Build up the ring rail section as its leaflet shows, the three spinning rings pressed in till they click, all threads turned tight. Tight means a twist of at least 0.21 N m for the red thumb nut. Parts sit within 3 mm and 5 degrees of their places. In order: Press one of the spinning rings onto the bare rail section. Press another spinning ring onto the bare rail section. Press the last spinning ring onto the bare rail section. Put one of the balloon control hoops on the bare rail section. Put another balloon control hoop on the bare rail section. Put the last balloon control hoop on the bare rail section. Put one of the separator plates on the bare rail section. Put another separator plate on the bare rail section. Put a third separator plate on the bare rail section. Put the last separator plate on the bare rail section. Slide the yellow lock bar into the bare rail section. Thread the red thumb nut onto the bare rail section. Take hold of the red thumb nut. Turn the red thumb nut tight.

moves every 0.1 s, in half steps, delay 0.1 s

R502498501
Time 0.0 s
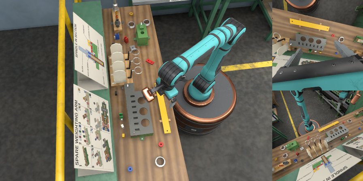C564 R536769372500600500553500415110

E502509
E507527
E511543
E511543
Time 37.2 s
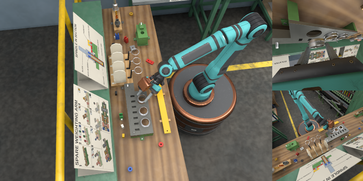C564 R509828397441560445568500427052

R502500501
hold
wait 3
R501498503
hold
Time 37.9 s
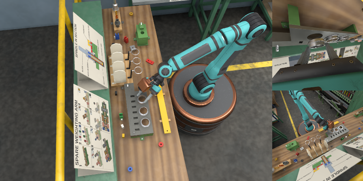C564 R509830397441560445568500427052

hold
hold
R502506501
R500514500497498501500
R500520500
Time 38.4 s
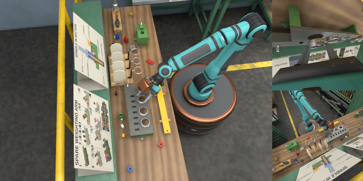C564 R508832398441559445568500427052

R502518501
R502516501
R502516501
R502516501
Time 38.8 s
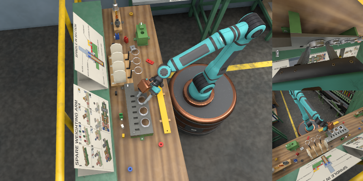C564 R508835398441559444569500427052

R502518501
R502524501
R502526501
R500524500
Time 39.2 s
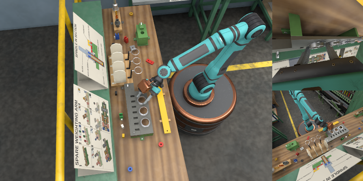C564 R508836398440557444569500427052

R500522500
R500516500
R500508500
R500500500
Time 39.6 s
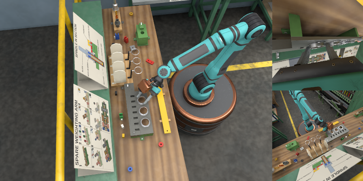C564 R508836398441557444569500427052

R500494500
R500490500
R500488500
hold
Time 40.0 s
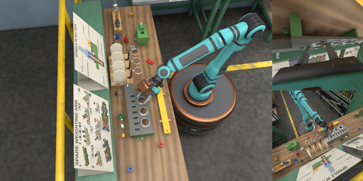C564 R508836398442560445569500427052

hold
R500490500
R500492500499500502512
hold
hold
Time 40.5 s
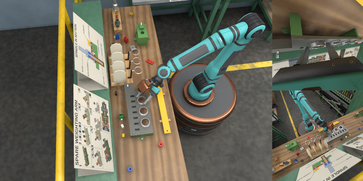C564 R508835398442560445569500428064

R502498501
hold
hold
hold
R506474506
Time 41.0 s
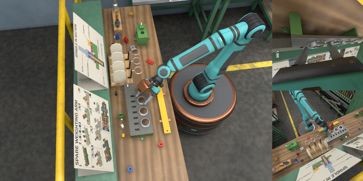C564 R508835398442559444569500428064

R507450514500504500468
R503436538499512502500
R496440564498522503500
R485448592498532503500
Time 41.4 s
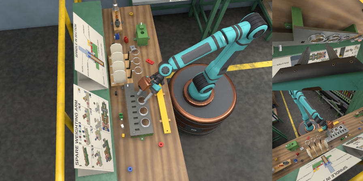C564 R509828401440559446567500426040

R480458606498540503500
R477466616498542504500
R478468619498544506500
R478468619498544506500
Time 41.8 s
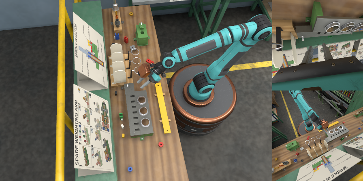C564 R505820419428557460548499412032

R478470616499544504500
R471484600499538504500
R463504578502530504500
R461522546502518502500
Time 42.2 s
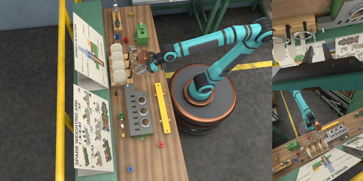C564 R500815442418554482521499402032

R466528520
R478522506500504500500
hold
hold
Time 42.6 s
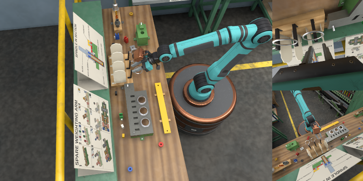C564 R494820446417554487515499401032

hold
hold
R492512498
R482524499
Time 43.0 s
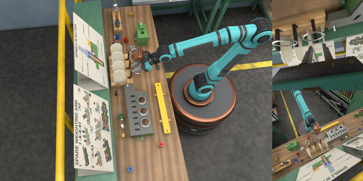C564 R494820446417554488514499401032

R476530497502500500500
R478524499
R488514498
R496506500
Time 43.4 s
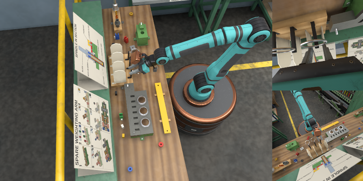C564 R489825445417554488514500401032

hold
hold
R502498502500500500468
hold
hold
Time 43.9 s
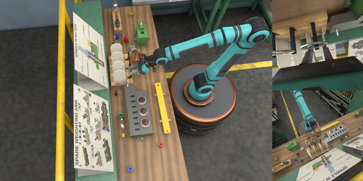C564 R489826446417554488514500401021

R502498500
hold
hold
hold
